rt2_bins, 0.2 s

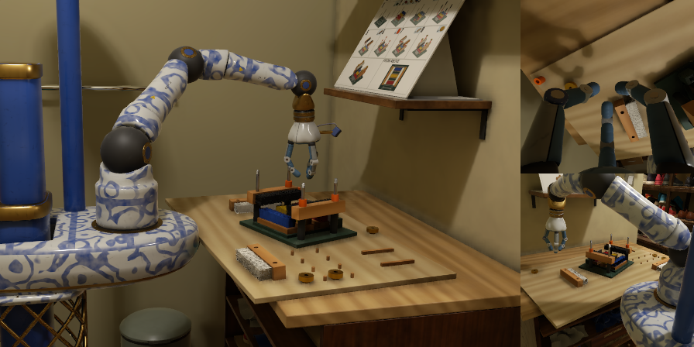R 569 226 112, 8 5 -100, -75 -65 -9, 26, tips 0 -21 146, 19 10 147, -18 10 146. Base. Camera -7 -1385 445, 26 95 -20, 97 -26 3

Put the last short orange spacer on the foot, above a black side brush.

0 134 168 117 129 125 144 208 128 128 128 128 128 128 128 128 128 128 128 128
